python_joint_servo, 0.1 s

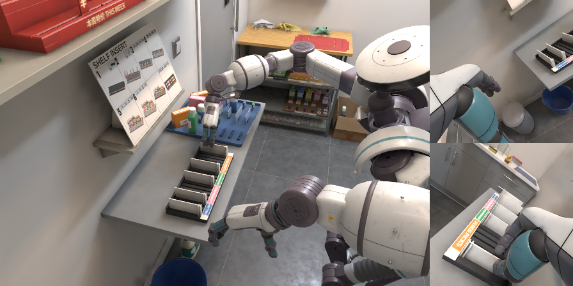R joints 121 45 -97 93 125 -55 -59, 743 -95 86, 1 10 -100, -4 99 10, 12, tips 22 42 153, 30 74 154, 6 74 154. L joints 78 129 -45 135 102 -43 20, 439 506 262, 0 0 -100, -100 0 0, 119, tips 22 14 152, 30 -130 154, 6 -130 154. Torso joints 391. Base. Camera 342 1014 972, 26 -75 -61, -95 -33 0
right.servo_j([2.114, 0.792, -1.701, 1.614, 2.188, -0.965, -1.028])
right.gripper.move(0.012)
right.move_thumb(0.022, 0.042, 0.153)
right.move_index(0.030, 0.074, 0.154)
right.move_middle(0.006, 0.074, 0.154)
left.servo_j([1.357, 2.248, -0.794, 2.358, 1.774, -0.745, 0.357])
left.gripper.move(0.119)
left.move_thumb(0.022, 0.014, 0.152)
left.move_index(0.030, -0.130, 0.154)
left.move_middle(0.006, -0.130, 0.154)
torso.move(0.391)
base.move(0.000, 0.000, 0.000)

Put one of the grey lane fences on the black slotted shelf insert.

right.servo_j([2.145, 0.837, -1.716, 1.650, 2.172, -0.934, -0.953])
right.move_thumb(0.022, 0.041, 0.153)
right.move_middle(0.006, 0.075, 0.154)
left.servo_j([1.353, 2.248, -0.795, 2.361, 1.767, -0.742, 0.362])
torso.move(0.393)
